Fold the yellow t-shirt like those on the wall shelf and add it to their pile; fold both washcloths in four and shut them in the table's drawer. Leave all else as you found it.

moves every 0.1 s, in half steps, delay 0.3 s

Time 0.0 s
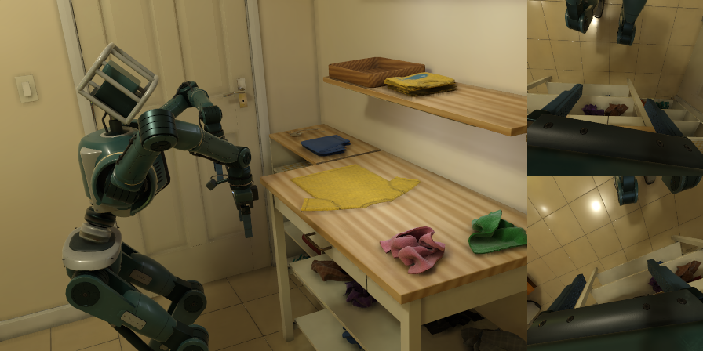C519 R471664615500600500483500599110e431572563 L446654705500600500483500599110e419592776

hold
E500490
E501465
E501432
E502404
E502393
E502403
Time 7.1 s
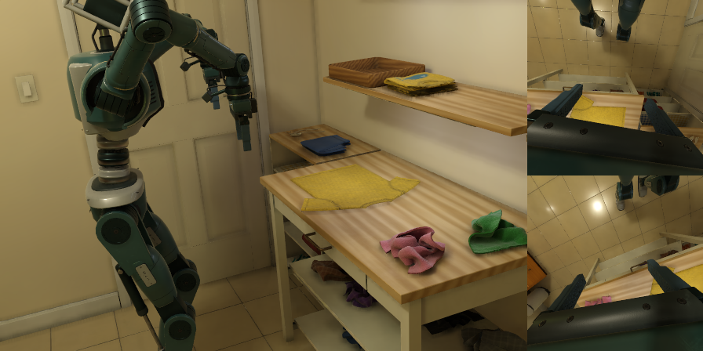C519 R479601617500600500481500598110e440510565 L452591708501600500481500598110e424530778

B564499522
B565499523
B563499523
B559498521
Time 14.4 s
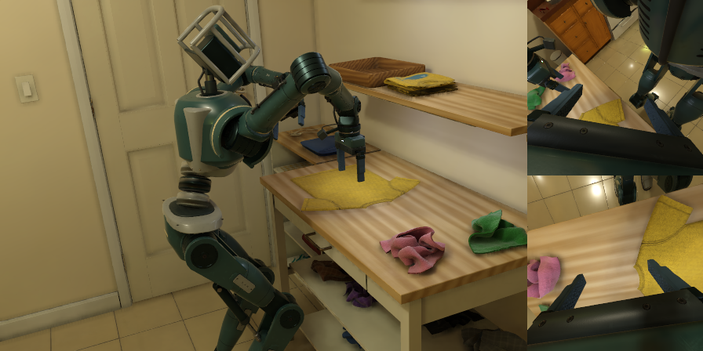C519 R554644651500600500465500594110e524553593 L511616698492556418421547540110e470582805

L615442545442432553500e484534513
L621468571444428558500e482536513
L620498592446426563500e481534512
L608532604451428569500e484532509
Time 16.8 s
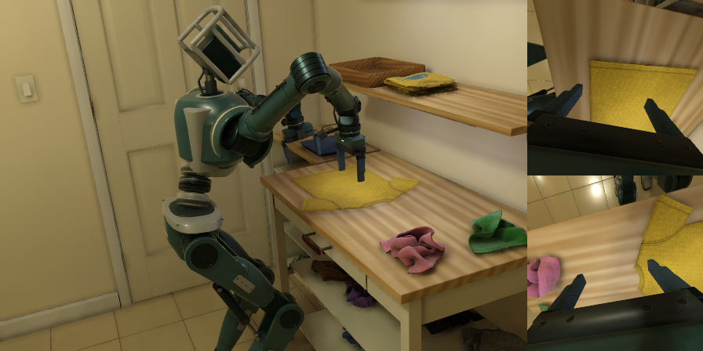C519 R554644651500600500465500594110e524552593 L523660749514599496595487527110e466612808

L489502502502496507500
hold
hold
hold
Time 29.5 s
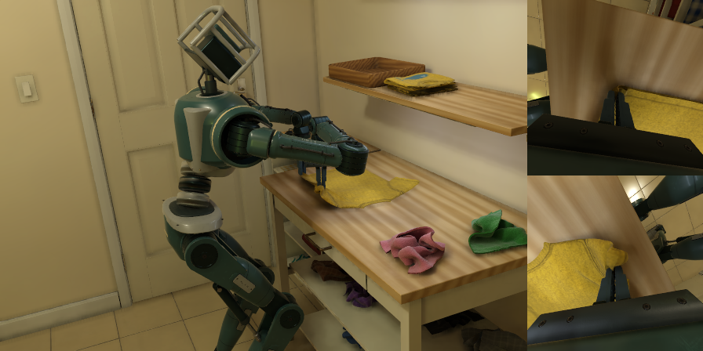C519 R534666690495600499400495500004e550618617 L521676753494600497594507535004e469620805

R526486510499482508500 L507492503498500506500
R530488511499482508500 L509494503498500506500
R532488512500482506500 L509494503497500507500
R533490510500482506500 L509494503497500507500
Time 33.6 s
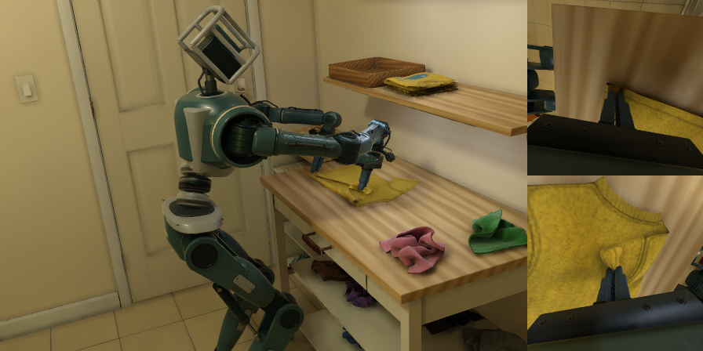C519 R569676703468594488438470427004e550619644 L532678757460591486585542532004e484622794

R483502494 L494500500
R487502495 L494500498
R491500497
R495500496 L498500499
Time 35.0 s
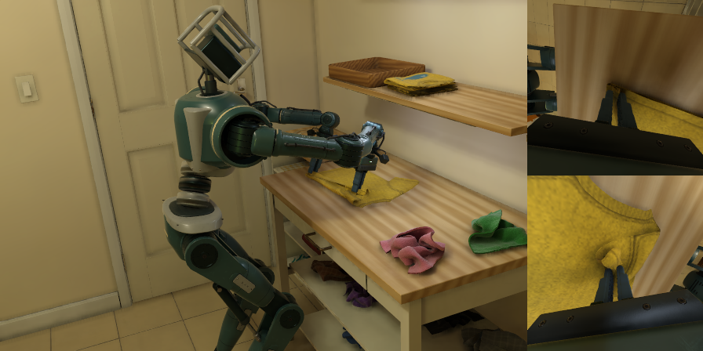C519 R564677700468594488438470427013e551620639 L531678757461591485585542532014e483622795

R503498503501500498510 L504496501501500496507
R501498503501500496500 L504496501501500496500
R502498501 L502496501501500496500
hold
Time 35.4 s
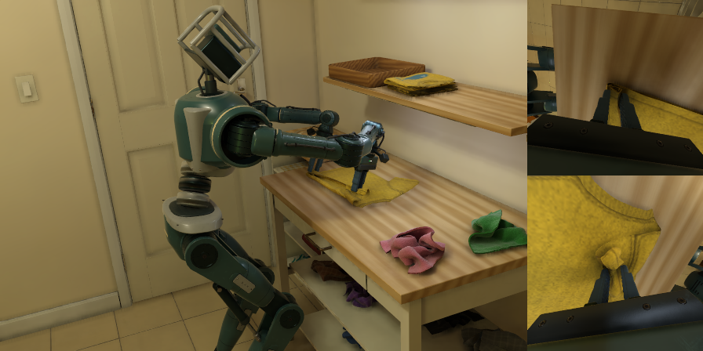C519 R565676701469595489438471427025e551620639 L531677757463592486586540531021e483622796

hold
hold
hold
hold
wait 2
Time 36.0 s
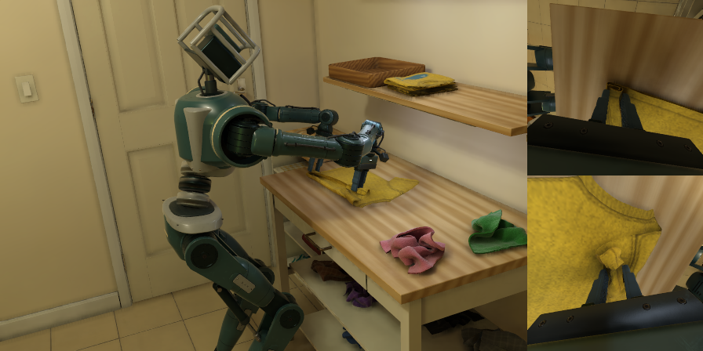C519 R565676701471595489438473427026e551620638 L532676757465593487587538532022e482621796

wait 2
R501500503 L502500501
R503500503501500498500 L504502501501500498500
R507500505502502494500 L507502503502500494500
R511500506503502493500 L509502503503500493503
R514500507502502490500 L513500505503500491500
R515500510502502488500 L517502506504500489500
R517500513504502489500 L519502507504498489500
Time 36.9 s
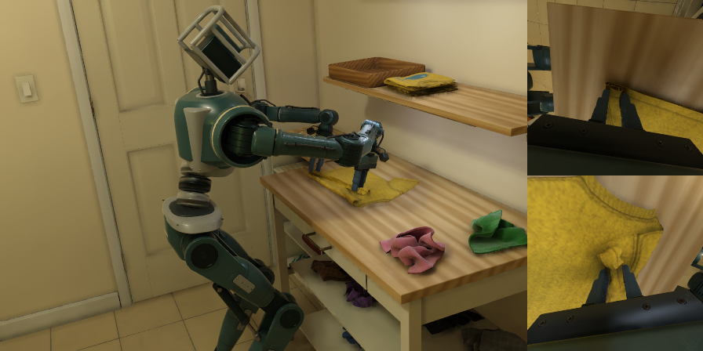C519 R566676702473596490437474427026e551619639 L533677758466593487588536532022e482621796

R519500513504502489503 L519502507504498489500
R519500513505502487500 L519500507505500487500
R519500513505502487500 L519500507505500487503e499492504
R520500514504502489500 L521500508504500489500e501490503
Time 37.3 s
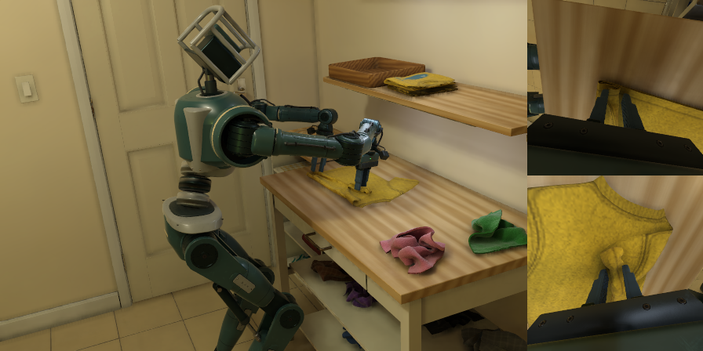C519 R569676704480598492434481427026e551619639 L536677759474596490590528533025e482621797

R522500517503502493500 L521500508503500493500
R521500518503502493500 L521500508503500493500
R521500518503502491500 L521500508503500491500
R519500518503504491500 L521500508503500491500
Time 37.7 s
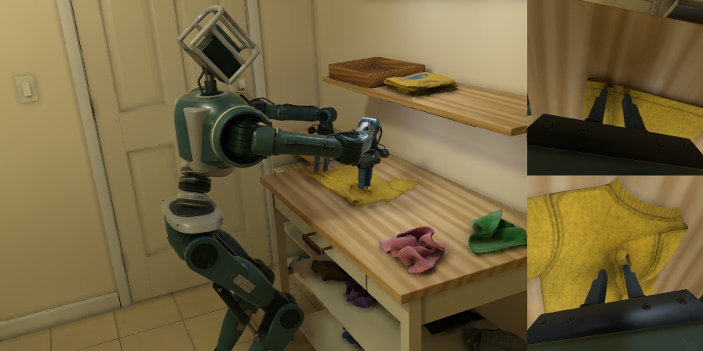C519 R573676707489599496431489428029e551618640 L540677760483598493592519534028e482619797

R520500516503504491500 L522498508503500493503
R519498513503502491500 L521498508503500493500
R518498509501502492503 L521498508503500493500
R516494508503504493500 L519494507503500493500
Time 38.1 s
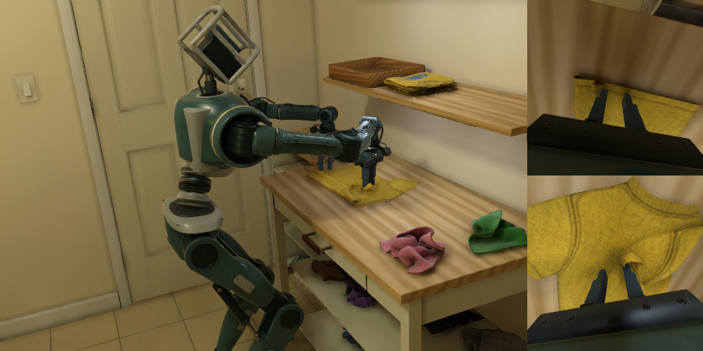C519 R578676711495600498429495430029e551618643 L545677762489599496593512535028e483619797

R514488507503506493500 L519488507503500493500
R514480503503506493500 L519482507502500494500
R511476504503506493500 L517478506502500494503
R509478503502506494500 L513478505502500494500
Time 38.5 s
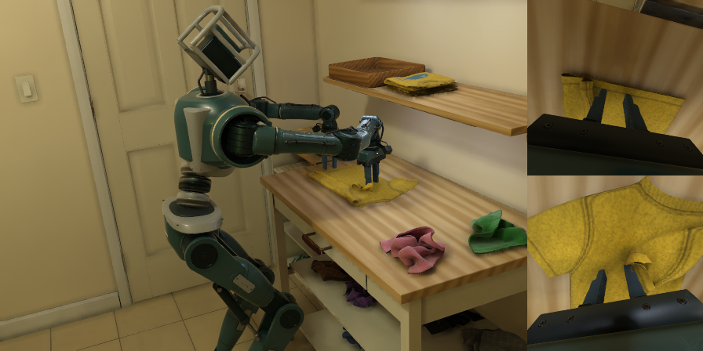C519 R582675713501600500428501431032e551617645 L549677764494600498593506535031e484619796

R507480503501504496500 L511482504
R504486501501502496500 L507488503501500498500
R502492501 L504494501501500498500
hold
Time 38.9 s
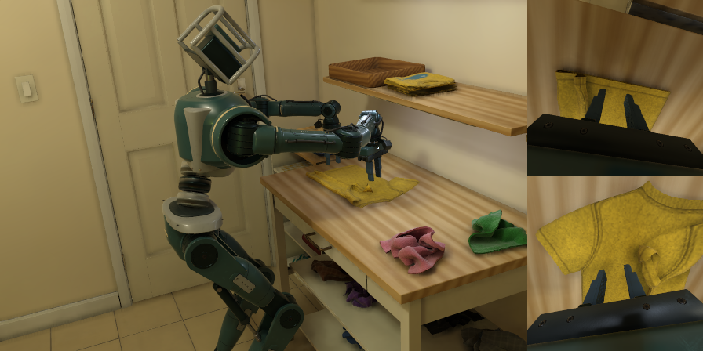C519 R584671714506600502425506435032e551615644 L553672765499600499594501535034e484617796

R500500500
L500500500
hold
hold
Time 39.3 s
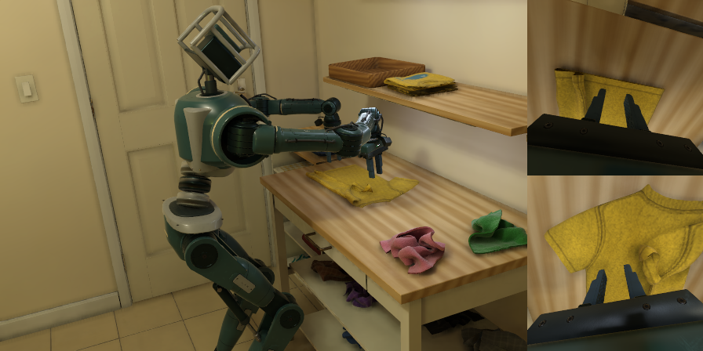C519 R585668714508600503424508435032e551614644 L554670766500600500594500535034e485616796

R498500499500502500500 L502500501
R497500497502506501500
R494500493502510501500e502496488 L504502500
R492498493502514501500 L507502503
R488498491504518500500 L509502503
R483498487506522500500 L513502505
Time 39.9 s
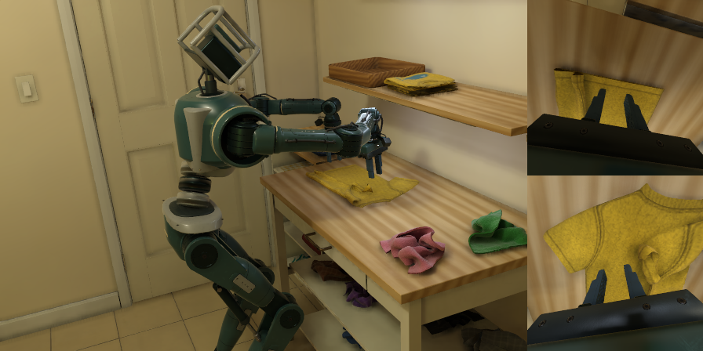C519 R584668714508600503423508437032e551614643 L554670766500600500594500535034e485616796

R482498485506526502500 L515502506
R483500483506530502500 L514504507500500500497
R480500484506530502500 L517504506
R480498486506530502500 L517504506
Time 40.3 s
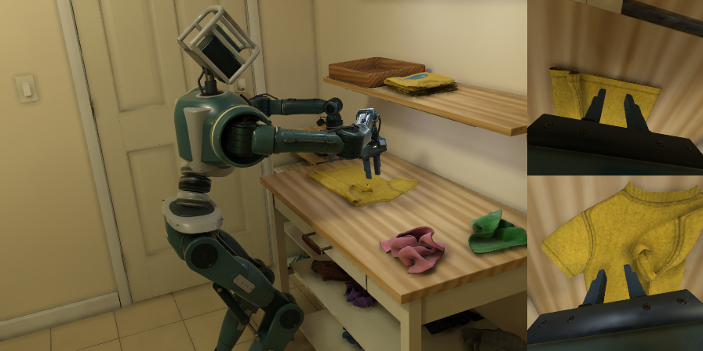C519 R582668712508600505415510448032e552614638 L556671766500600500594500535034e486616795

R478500483507532503500 L516504508
R480500486508532501497 L516504508
R481500487506530500500 L517504506501502498500
R480500486506530502500e498502476 L517504506
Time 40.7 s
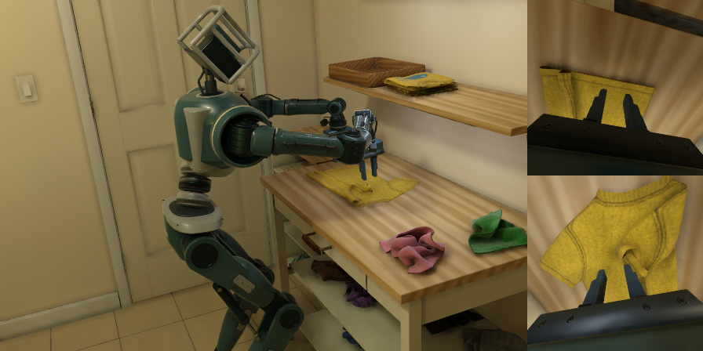C519 R578668709508599508405510469032e552616632 L560672768500600500594501535031e488616793

R478502485506534502500e498502476 L517504506
R480502486506534502500 L519504507
R477504487507534503500 L518504509
R477504487507534503500 L519504507
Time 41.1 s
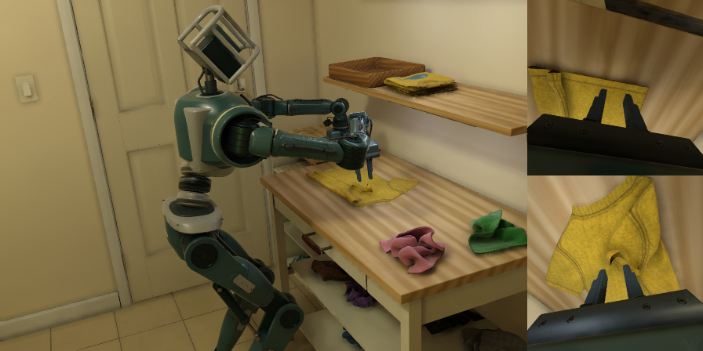C519 R573668705509599511401510493029e552618626 L563673770500600500594500534031e491616791

R477506487507536503500 L519504507
R479506488506536502500 L518506509500500500497
R481508489506536502500 L516506508
R485508490507534503500 L517506506
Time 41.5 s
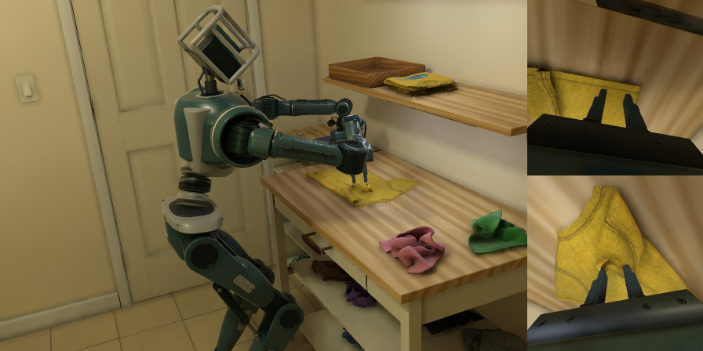C519 R568669702511598514402508520029e551620621 L567674771500600500594500534031e493616788

R488508493507532505500 L515504506
R493510495505530504500 L511506506
R495514496504522501500 L509506505
R497516497502512501500 L509508503
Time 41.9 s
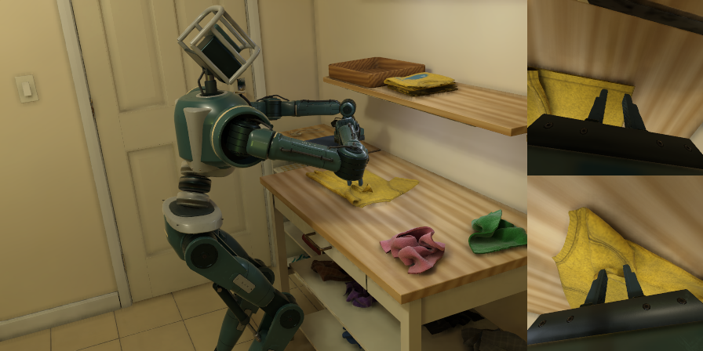C519 R564670700513598516411504546029e549623617 L571675773500600500594500534028e496616784

R499518497500508500500 L507506503
R498518499499506502500 L506506502
R498516499501506503500 L503504503
R500514500 L502504501
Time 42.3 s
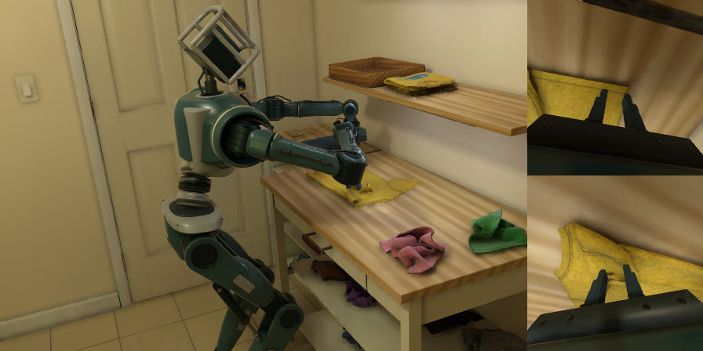C519 R563673699513598516420501560029e548625615 L573676774500600500594500534028e498616781

R502508501500502500500
R500506500500502500500 L500502500
hold
hold
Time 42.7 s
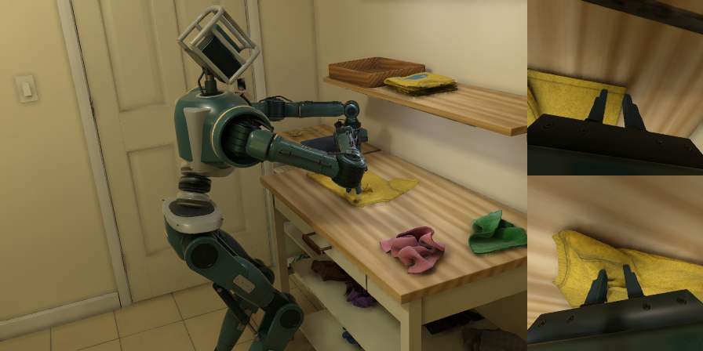C519 R563676699513598516423500563029e547627615 L574677774500600500594500534028e499616780

R500500500500500500497
hold
hold
hold
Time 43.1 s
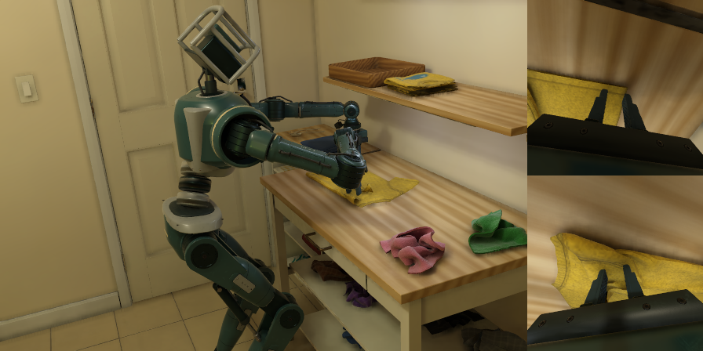C519 R563677699513598516423500564029e547627615 L574678774500600500594500534028e499616780

hold
hold
R499500502500500500503
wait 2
R502500501500500500497
R503500503
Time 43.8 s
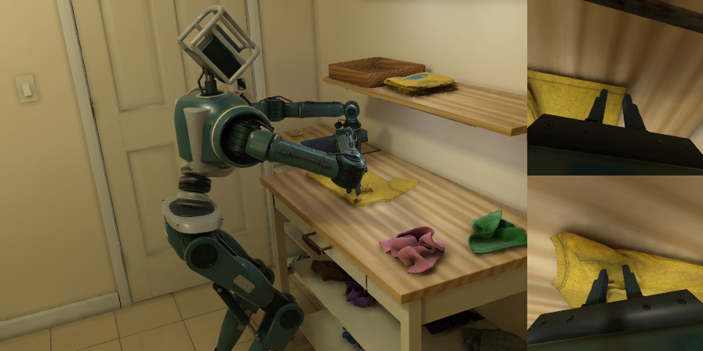C519 R563677699513598516423500564029e547627615 L574678774500600500594500534028e499616780

R505500504e503492503
R506500507
R506500507
R507502509
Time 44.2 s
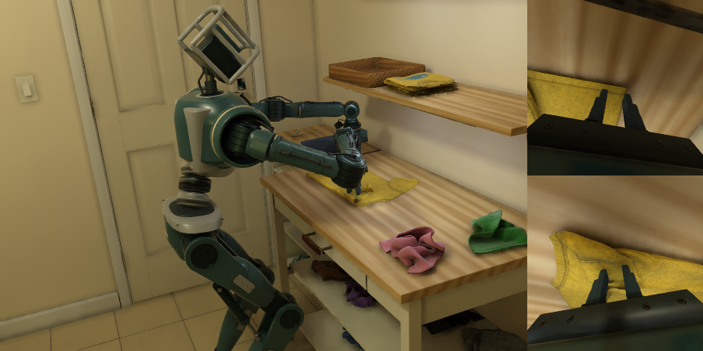C519 R563677699513598516423500564026e547627616 L574678774500600500594500534028e499616780

R511502511
R512502513500498500503
R513500516
R515500516
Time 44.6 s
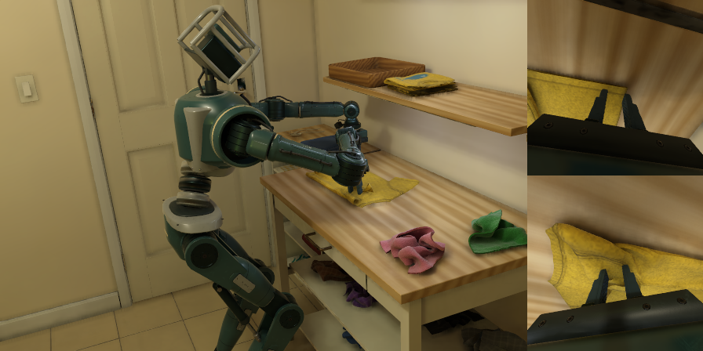C519 R565677701513598516423500564026e548626617 L574678774500600500594500534028e499616780

R515502516501500498497
R517502517
R516500519501502498500
R516500519503502499500
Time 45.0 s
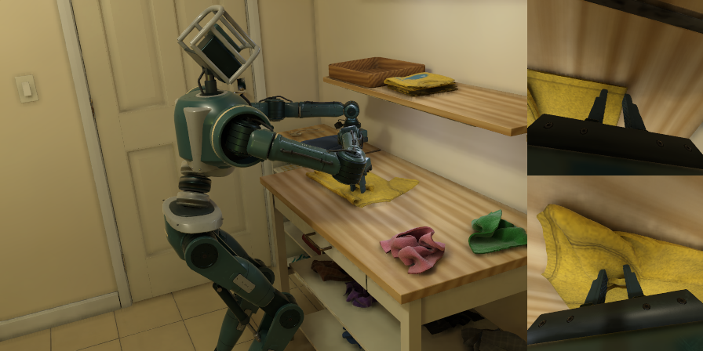C519 R568678704513598516423500564029e549626621 L574678774500600500594500534028e499616780

R518500520503500497500
R518500520503500497500
R518500520503500497503
R518500520
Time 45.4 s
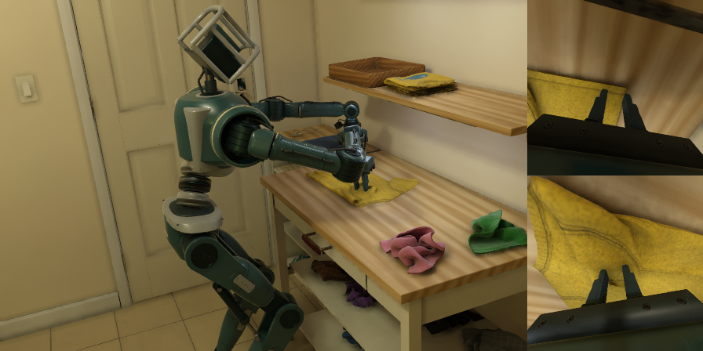C519 R571678708514597517423500564026e549627625 L574678774500600500594500534028e499616780

R518500520503502499500
R522502517503502497497
R522502515
R522500515503500497500
